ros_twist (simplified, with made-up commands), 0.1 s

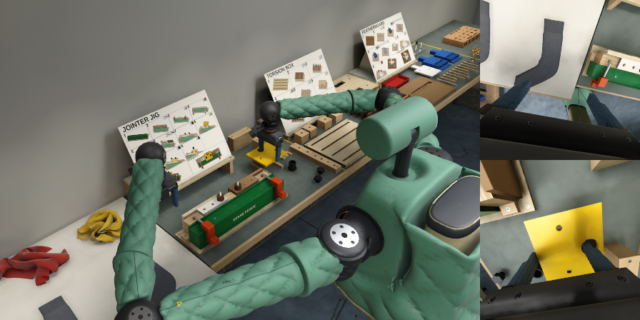R 756 -222 82, 0 0 -100, 100 0 0, 85. L 599 450 273, 0 0 -100, 0 -100 0, 110. Base. Camera -410 1044 1264, 60 -56 -58, -70 -72 -3

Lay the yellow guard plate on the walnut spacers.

right_twist: {linear: {x: -0.031, y: 0.106, z: 0.153}, angular: {x: 0.00, y: 0.00, z: 0.00}}
right_gripper: {position: 0.071}
left_twist: {linear: {x: 0.000, y: 0.000, z: 0.000}, angular: {x: 0.00, y: 0.00, z: 0.00}}
left_gripper: {position: 0.110}
cmd_vel: {linear: {x: 0.000, y: 0.000}, angular: {z: 0.00}}
